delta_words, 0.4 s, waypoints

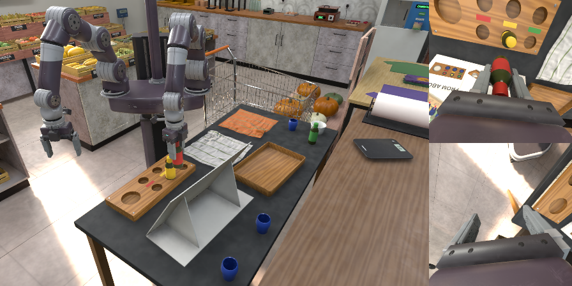R -564 634 907, 0 100 0, 99 0 12, 94. L -136 645 934, 1 100 1, 55 -2 84, 42. Base. Camera 836, 1 54 84, 100 -2 0

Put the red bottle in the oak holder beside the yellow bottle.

R right 0 L left 78 down 25 near 24 tipleft 1 close 10 B500500500
